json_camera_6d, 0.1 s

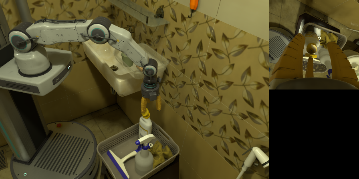R 81 93 1104, 5 78 62, 93 19 -30, 67. Camera 1507, 2 -78 -63
{"arm": {"position": [0.081, 0.093, 1.104], "rotation": [0.354, -0.597, 0.720, 0.934, 0.186, -0.304], "gripper": 0.067}}

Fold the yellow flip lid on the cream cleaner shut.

{"arm": {"position": [0.091, 0.093, 1.116], "rotation": [0.354, -0.594, 0.722, 0.934, 0.185, -0.306], "gripper": 0.066}}
